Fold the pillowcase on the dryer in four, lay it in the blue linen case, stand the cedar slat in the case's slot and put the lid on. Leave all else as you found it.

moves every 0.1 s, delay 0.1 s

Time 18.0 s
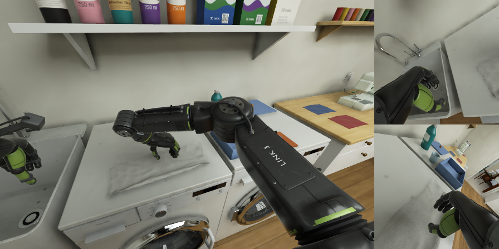C534 R475609355500600501589500545040t515519624i521574625m504574625r488575622l472577609e526547322 L398580311500600500557500418041t515481624i521426625m504425625r487425622l472423609e369560235

R494499500500508501500
hold
R501499500
R501499500500500500500
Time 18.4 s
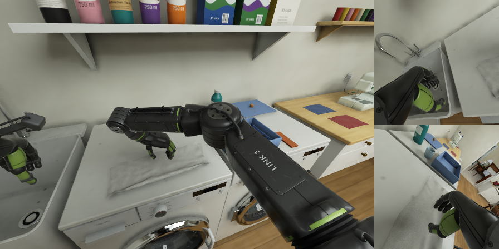C534 R473609355500600500593500536040t515519624i521574625m504574625r488575622l472577609e520550320 L398580311500600500557500418041t515481624i521426625m504425625r487425622l472423609e369560235

hold
hold
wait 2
R502499500 L502498500
hold
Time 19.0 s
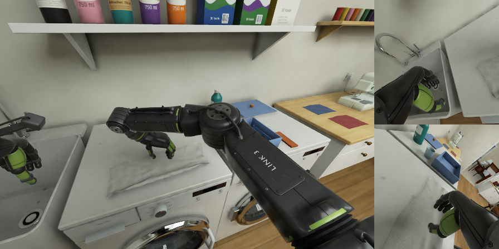C534 R472609355500600500593500536040t515519624i521574625m504574625r488575622l472577609e519550320 L398580311500600500557500418041t515481624i521426625m504425625r487425622l472423609e369560235

R502499500 L502499500
L502499500
hold
R501501499
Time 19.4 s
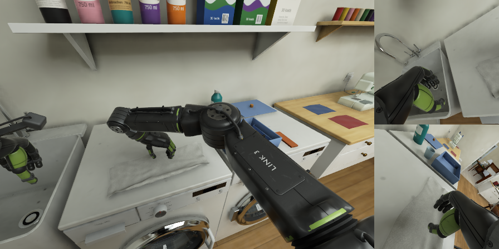C534 R473609355500600500593500536040t515519624i521574625m504574625r488575622l472577609e519550320 L398580312500600500557500418041t515481624i521426625m504425625r487425622l472423609e369560235

R499512498
R497522497
R499521498
R501514499
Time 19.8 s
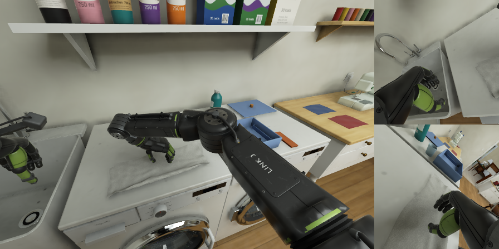C534 R471615355500600500593500536040t515519624i521574625m504574625r488575622l472577609e518553320 L398580312500600500557500418041t515481624i521426625m504425625r487425622l472423609e369560235

R501509499
R501507499
R501506499
R502504499
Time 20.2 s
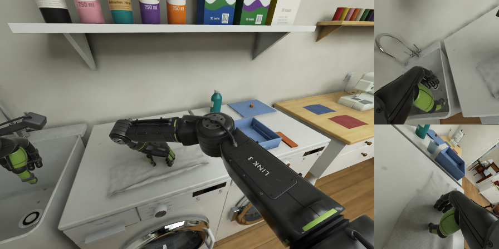C534 R471620355500600500593500536040t515519624i521574625m504574625r488575622l472577609e518556320 L398580312500600500557500418041t515481624i521426625m504425625r487425622l472423609e369560235

R502504499
hold
Rm500500501 L501499500
hold
R501503499t500501501
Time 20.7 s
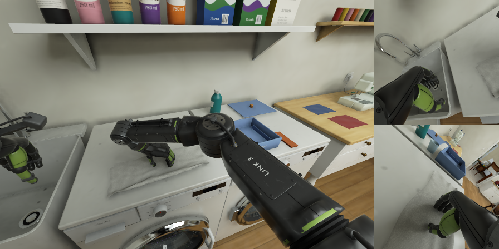C534 R471620355499600500593500536040t515519624i521574625m504574625r488575622l472577609e518557320 L398580312500600500557500418041t515481624i521426625m504425625r487425622l472423609e369560236

Ri500501501
hold
Rt500501500
Rt500506500i500494500m500495500r500495500l500495500
Ri500493500
Ri500493500m500495500r500495500l500495500
Rt500506500i500493500m500495500r500495500l500495500
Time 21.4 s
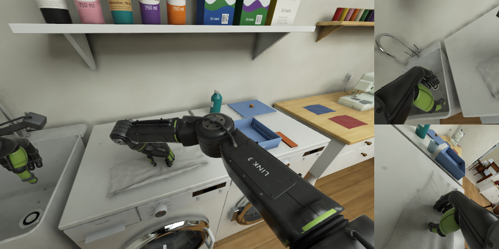C534 R471620355499600500593500535034t515522625i521570626m504571625r488572622l472573609e518557320 L398580312500600500557500418041t515481624i521426625m504425625r487425622l472423609e369560236

Rt500506499i500493499m500495500r500495500l500495500
Rt500506499i500492499m500495500r500495500l500495500
Rt500506500i500493500m500495500r500495500l500495500
Ri500495500m500495500r500495500l500495500
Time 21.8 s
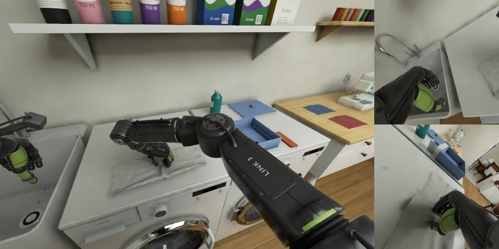C534 R471620355499600500593500536022t515527624i521563625m504565625r488566622l472568609e518557320 L398580312500600500557500418041t515481624i521426625m504425625r487425622l472423609e369560236

Rt501504500i500495500m500495500r500495500l500495500
Rt501506500i500494500m500495500r500495500l500495500
Rt500507500i500494500m500495500r500495500l500495500
Ri500494499m500495500r500495500l501495500
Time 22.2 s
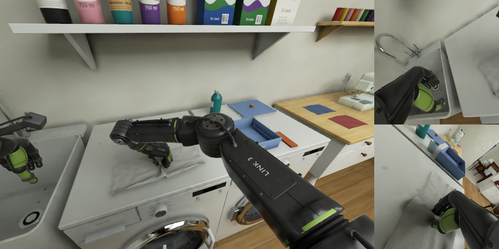C534 R471620355499600500593500536012t515530625i521556626m504559625r488560622l472562609e518557320 L398580312500600500557500418041t515481624i521426625m504425625r487425622l472423609e369560236

Rt500507499i500493499m500495500r500495500l501495500
Rt500507499m500495500r500495500l500495500
Rt500504499i500495499m500495500r500494500l500495500
Rt501502500m500495500r500494500l500495500
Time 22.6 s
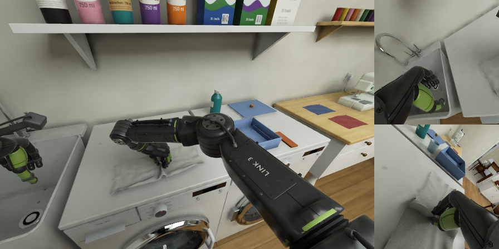C534 R471620355499600500593501536002t514535625i521551626m504553625r488554622l473555609e518557320 L398580312500600500557500418041t515481624i521426625m504425625r487425622l472423609e369560236

Ri500498499m500494499r500495500l500495500
Rt502517495i499491497m500497498
Rt504532487i498484493m501494496
Rt505542479i497479489m501491494
